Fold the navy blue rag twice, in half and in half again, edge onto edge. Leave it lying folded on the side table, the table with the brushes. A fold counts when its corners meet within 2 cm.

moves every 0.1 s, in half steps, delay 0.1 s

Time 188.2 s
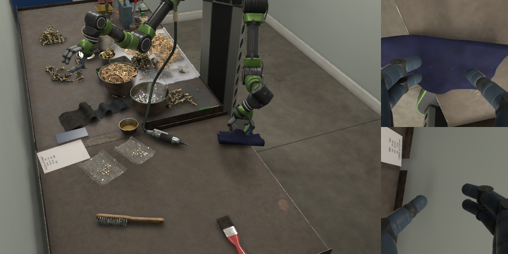C539 R365730633444539427477408468046t500468645i512531646m488531646e433745723 L560803610497600500400497499059t500538646i512462647m488462647e582775693

L482504499
hold
hold
hold
L502508502
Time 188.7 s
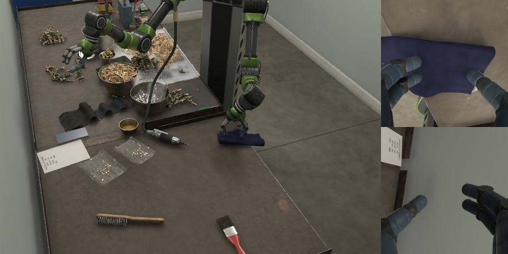C539 R365730633444539427477408468046t500468645i512531646m488531646e433745723 L555805610500600500400500500059t500539646i512462647m488462647e579774692

L502518502
L502524502
L502526502
L502524502
L502522502498498500500
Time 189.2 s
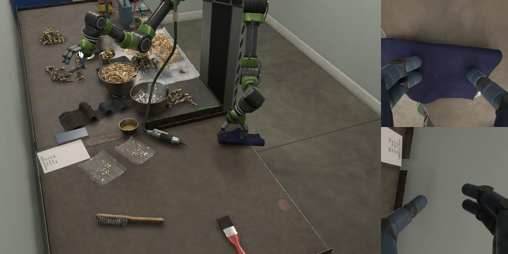C539 R365730633444539427477408468046t500468645i512531646m488531646e433745723 L555809610500600500400500500059t500539646i512462647m488462647e579775693

L502514498498496500500
L501508494498494500500
L501502492500492500500
L501500492500492500500
L500498490500492500500
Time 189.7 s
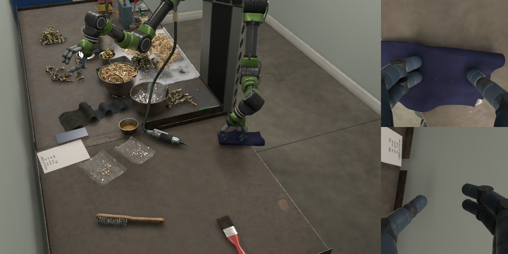C539 R365730633444539427477408468046t500468645i512531646m488531646e433745723 L555812608500600500400500496059t500539646i512462647m488462647e579775694

L501498492500492500500
L503498491500492500500
L503498491500492500500
L501498494
hold
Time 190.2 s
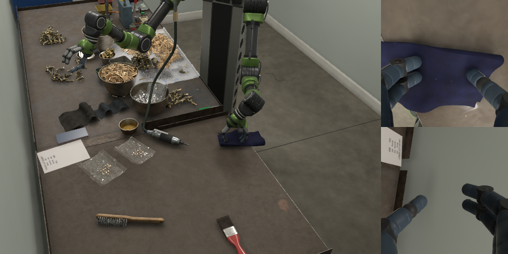C539 R365730633444539427477408468046t500468645i512531646m488531646e433745723 L555812606500600500401500490059t500539646i512462647m488462647e579775693

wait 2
L500500502
L500510502
L500522502500498498500
L500524502
L500522502
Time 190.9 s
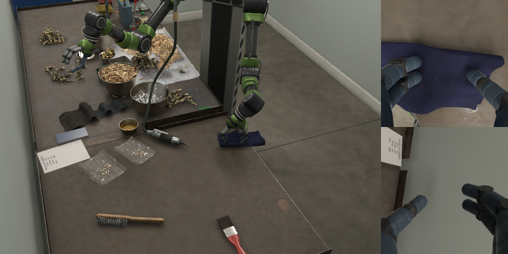C539 R365730633444539427477408468046t500468645i512531646m488531646e433745723 L555814606500600500401500489059t500539646i512462647m488462646e579775693

Lt500501500
L500518502
L497516505502498500500
L489516506502496500500
L483516509502494500500t500502501m500501501
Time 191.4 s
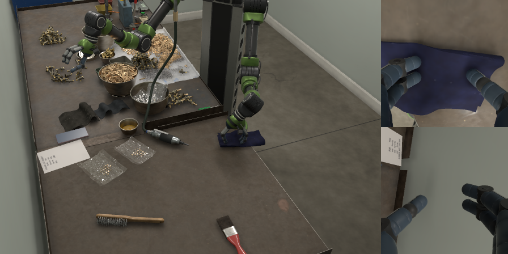C539 R365730633444539427477408469046t500468645i512531646m488531646e433745723 L555814606501600499401501488060t500538645i512461646m488461646e579774693

L480514512502492500500
L478514512502492500500t500504501m500502501
L480514512500492500500
L480514512500494500500
L482514511502494500500i500502501m500502501
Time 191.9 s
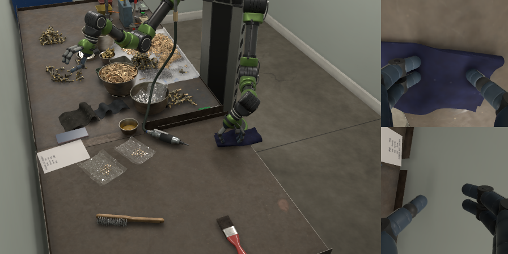C539 R365730633444539427477408469046t500468645i512531646m488531646e433745723 L551814607501600499401501483060t500538645i512461646m488461647e577775694

L485516509502496500500t500504501
Lt500504500m500503500
Li500501500
hold
hold
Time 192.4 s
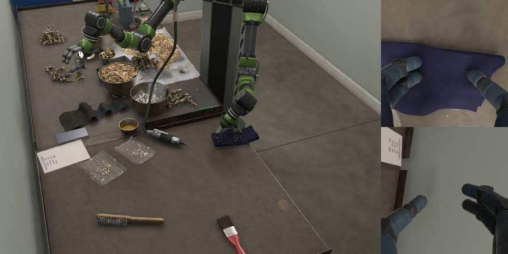C539 R365730633444539427477408469046t500468645i512531646m488531646e433745723 L548814608501600499402501480060t500540645i512463647m488463646e576776695

Lm500501501
L501502506
L501482506502500502500t500502501
L513454506501500508500
L536426508497500519500t500500501
L566420519495500529500t500498500m500499500
L595438534492500538500
